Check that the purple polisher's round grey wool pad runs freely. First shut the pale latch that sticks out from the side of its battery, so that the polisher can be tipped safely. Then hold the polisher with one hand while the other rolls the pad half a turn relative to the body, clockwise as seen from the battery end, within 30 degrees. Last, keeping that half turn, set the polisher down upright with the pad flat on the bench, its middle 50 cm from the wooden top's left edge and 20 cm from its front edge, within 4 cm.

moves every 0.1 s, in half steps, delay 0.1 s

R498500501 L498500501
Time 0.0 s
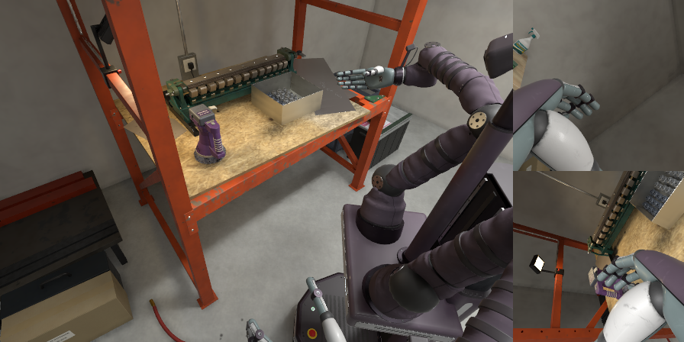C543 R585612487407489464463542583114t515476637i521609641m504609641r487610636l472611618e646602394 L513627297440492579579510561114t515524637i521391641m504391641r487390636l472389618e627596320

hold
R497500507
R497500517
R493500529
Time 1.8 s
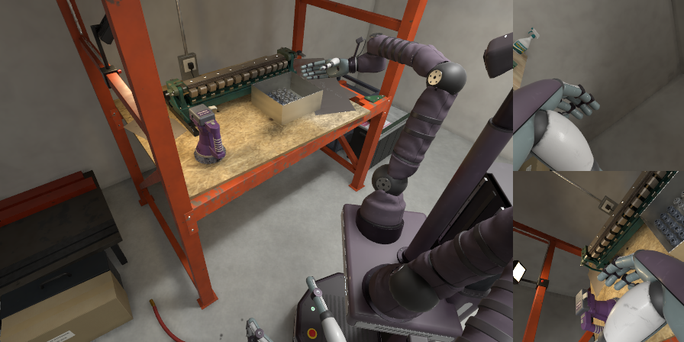C543 R552627532410504457461535585114t515476637i521609641m504609641r487610636l472611618e634597451 L513627297440492580579510561114t515524637i521391641m504391641r487390636l472389618e627596320

R329566545524490481500
R324564530526490482500
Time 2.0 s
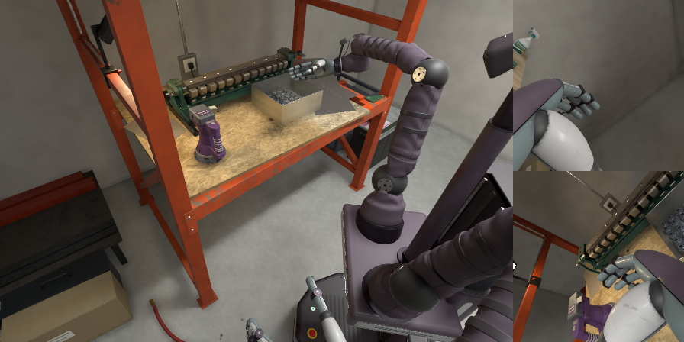C543 R539633537412512455460532586114t515476637i521609641m504609641r487610636l472611618e625599458 L513627297440492580579510561114t515524637i521391641m504391641r487390636l472389618e627596320

R321562512529488482500
R320558496530486484500e379526540
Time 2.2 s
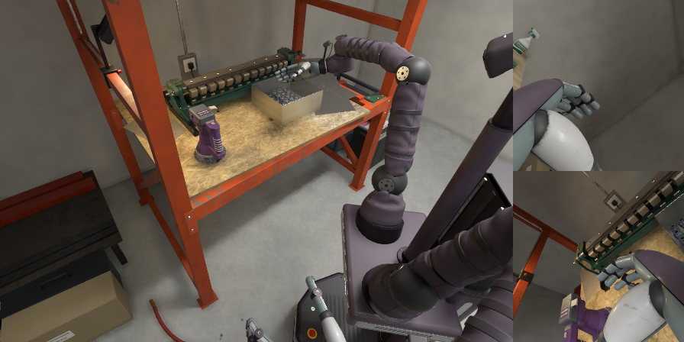C543 R525639540414520453459528587114t515476637i521609641m504609641r487610636l472611618e616601463 L513627297440492580579510561114t515524637i521391641m504391641r487390636l472389618e627596320

R325552483530486484500e379528525
R330546469531486486500e380526510
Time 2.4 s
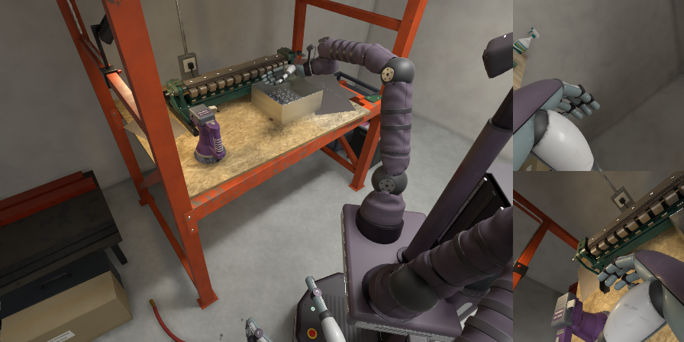C543 R511644539417528451456523587114t515476637i521609641m504609641r487610636l472611618e606603466 L512627297440492579579510561114t515524637i521391641m504391641r487390636l472389618e627596320

R339540458533486487500e390526499
R354536450531486488500e401526491
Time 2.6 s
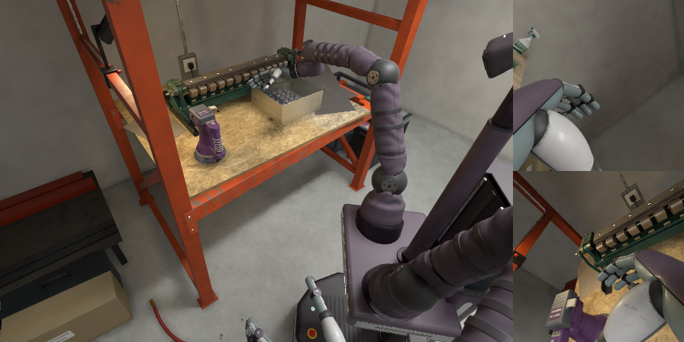C543 R497649537421536450453517586114t515476637i521609641m504609641r487610636l472611618e596605467 L512627297440492579579510561114t515524637i521391641m504391641r487390636l472389618e627596320

R369530447528486491500e412524485
R386524448524488493500e423522483
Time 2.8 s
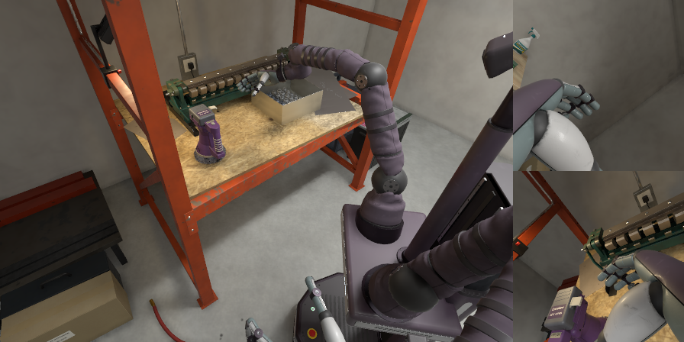C543 R485652533425543450449511586114t515476637i521609641m504609641r487610636l472611618e588608466 L512627297440492579579510561114t515524637i521391641m504391641r487390636l472389618e627596320

R405520451521488495500e434518482
R423516456519490496500e447516483
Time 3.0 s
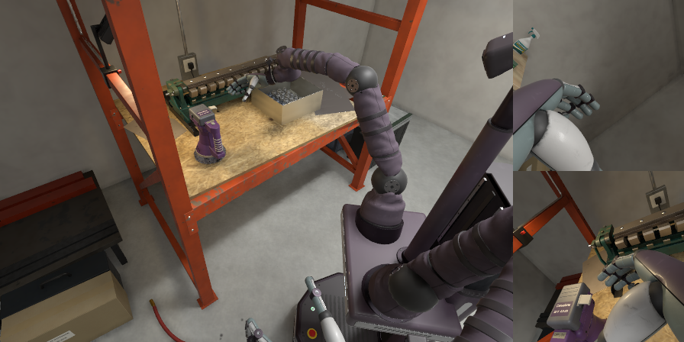C543 R476654529427548450446506584114t515476637i521609641m504609641r487610636l472611618e582609464 L512627297440492579579510561114t515524637i521391641m504391641r487390636l472389618e627596320

R442510465515492497500e460512484
R460506474
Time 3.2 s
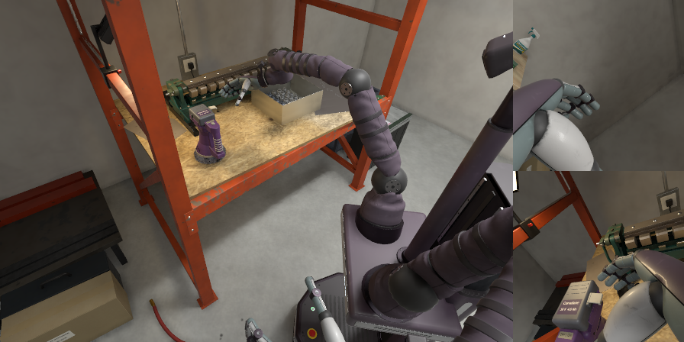C543 R469656525430551451444503583114t515476637i521609641m504609641r487610636l472611618e579610463 L512627297440492579579510561114t515524637i521391641m504391641r487390636l472389618e627596320

R480502485504498499500
R492500491503500501500
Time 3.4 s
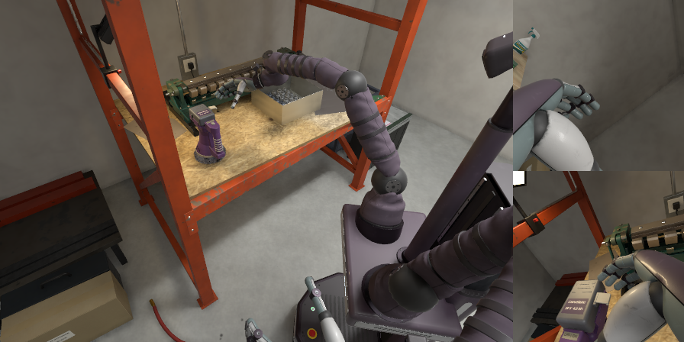C543 R466657523431553451443501582114t515476637i521609641m504609641r487610636l472611618e577611462 L512627297440492579579510561114t515524637i521391641m504391641r487390636l472389618e627596320

hold
hold
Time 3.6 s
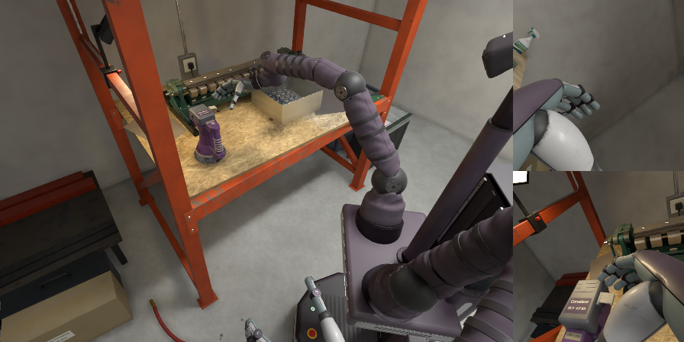C543 R465657523431553451443500582114t515476637i521609641m504609641r487610636l472611618e577611462 L512627297440492580579510561114t515524637i521391641m504391641r487390636l472389618e627596320

hold
hold
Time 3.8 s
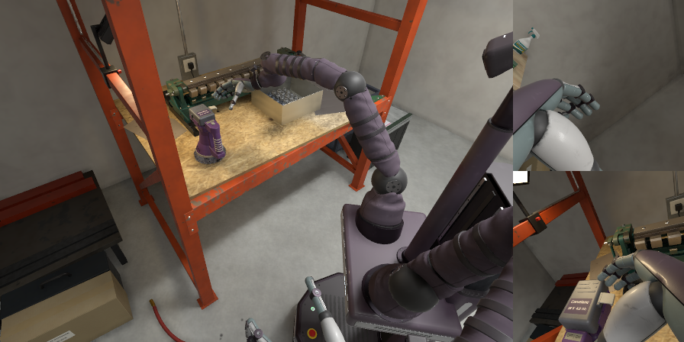C543 R465657523430553452443500582114t515476637i521609641m504609641r487610636l472611618e577611462 L512627297440492580579510561114t515524637i521391641m504391641r487390636l472389618e627596320

hold
R504496499
R506496498
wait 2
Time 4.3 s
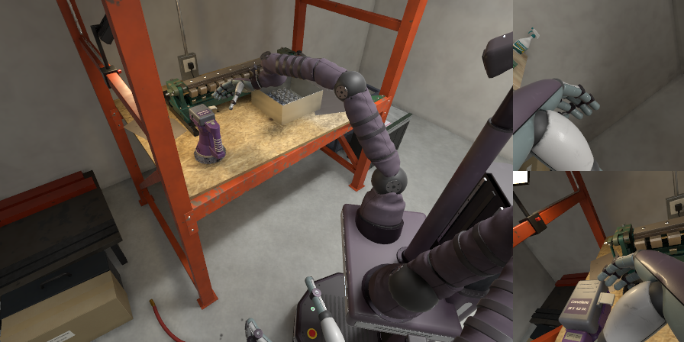C543 R466657523430553452443500582114t515476637i521609641m504609641r487610636l472611618e577611462 L512627297440492580579510561114t515524637i521391641m504391641r487390636l472389618e627596320

hold
R497524495
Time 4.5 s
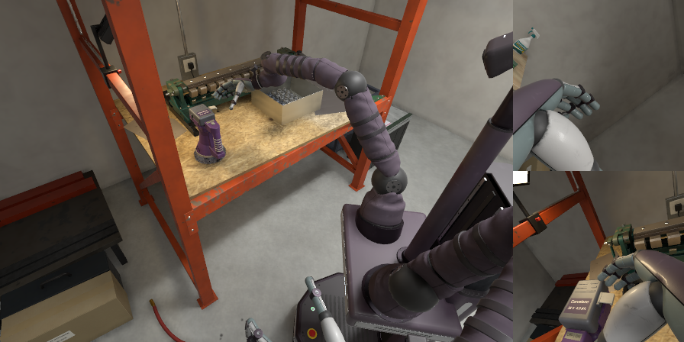C543 R466657523430553452443500582114t515476637i521609641m504609641r487610636l472611618e577611462 L512627297440492580579510561114t515524637i521391641m504391641r487390636l472389618e627596320

R493550490500498500500
R492566488
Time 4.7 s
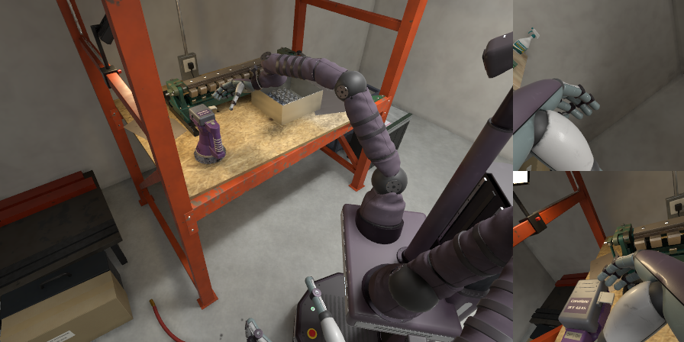C543 R465660522431553451443500582114t515476637i521609641m504609641r487610636l472611618e577611462 L512627297440492580579510561114t515524637i521391641m504391641r487390636l472389618e627596320

R496562491
R501554494
